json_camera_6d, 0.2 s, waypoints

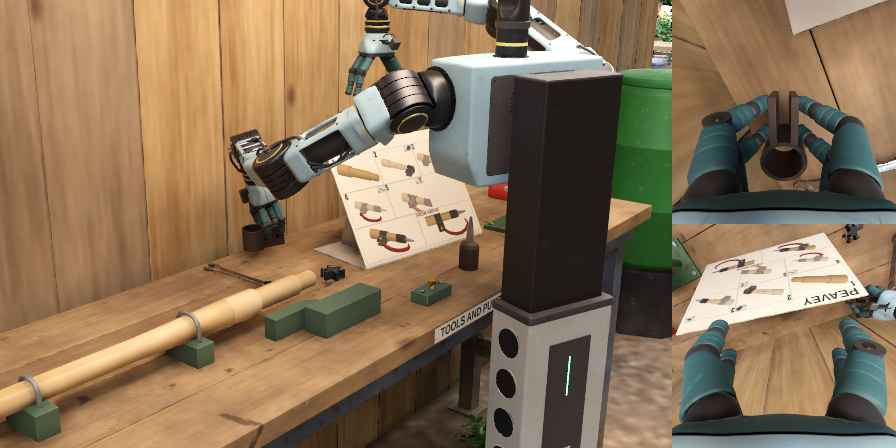R 97 -328 2046, 0 96 29, -87 15 -48, 112, tips 19 -66 131, 19 66 131, -19 66 131, -19 -66 131. L -155 11 2034, 21 86 47, 42 36 -84, 22, tips 19 19 130, 19 -20 131, -19 -19 131, -19 19 131. Base. Camera 681, 0 -96 -30
{"right": {"position": [0.097, -0.328, 2.046], "rotation": [0.497, 0.256, -0.829, -0.868, 0.146, -0.475], "gripper": 0.112, "thumb": [0.019, -0.066, 0.131], "index": [0.019, 0.066, 0.131], "middle": [-0.019, 0.066, 0.131], "ring": [-0.019, -0.066, 0.131]}, "left": {"position": [-0.155, 0.011, 2.034], "rotation": [0.884, -0.375, 0.279, 0.415, 0.356, -0.837], "gripper": 0.022, "thumb": [0.019, 0.019, 0.130], "index": [0.019, -0.020, 0.131], "middle": [-0.019, -0.019, 0.131], "ring": [-0.019, 0.019, 0.131]}, "base": [0.000, 0.000, 0.000]}

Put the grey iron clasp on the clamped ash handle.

{"right": {"position": [0.098, -0.328, 2.045], "rotation": [0.497, 0.257, -0.828, -0.867, 0.145, -0.476], "gripper": 0.112, "thumb": [0.019, -0.066, 0.131], "index": [0.019, 0.066, 0.131], "middle": [-0.019, 0.066, 0.131], "ring": [-0.019, -0.066, 0.131]}, "left": {"position": [-0.147, 0.015, 2.023], "rotation": [0.969, -0.073, -0.235, -0.191, 0.379, -0.905], "gripper": 0.008, "thumb": [0.019, -0.017, 0.107], "index": [0.019, 0.029, 0.088], "middle": [-0.019, 0.030, 0.089], "ring": [-0.019, -0.029, 0.089]}, "base": [0.001, 0.000, 0.000]}
